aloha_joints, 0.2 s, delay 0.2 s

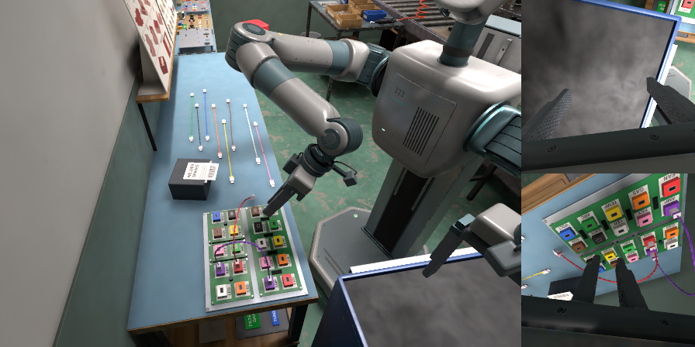R joints 107 7 -99 111 -99 98 -26, 564 2 937, 43 -26 -86, 75 64 18, 27. L joints 128 68 -100 117 -66 106 -129, 453 400 1063, 0 0 -100, 0 -100 0, 128. Torso joints 591. Base. Camera 805 403 1509, -33 -63 -70, -88 47 -1
[2.233, 1.191, -1.747, 2.035, -1.151, 1.852, -2.260, 1.00, 1.871, 0.127, -1.736, 1.945, -1.725, 1.715, -0.451, 0.21, 0.591, 0.000, 0.000, 0.000]

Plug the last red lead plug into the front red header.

[2.233, 1.191, -1.747, 2.035, -1.151, 1.852, -2.260, 1.00, 1.883, 0.190, -1.764, 1.983, -1.648, 1.691, -0.115, 0.21, 0.591, 0.000, 0.000, 0.000]
